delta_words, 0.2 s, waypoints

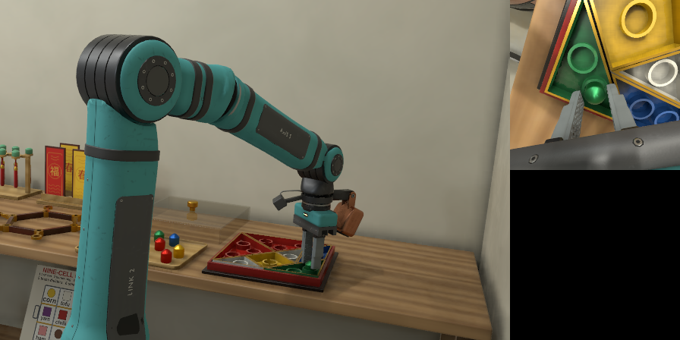R 154 425 1263, 0 100 0, -42 0 91, 31. Camera 468, 1 18 98, 100 -7 0

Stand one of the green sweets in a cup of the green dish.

R left 1 up 2 tipaway 0
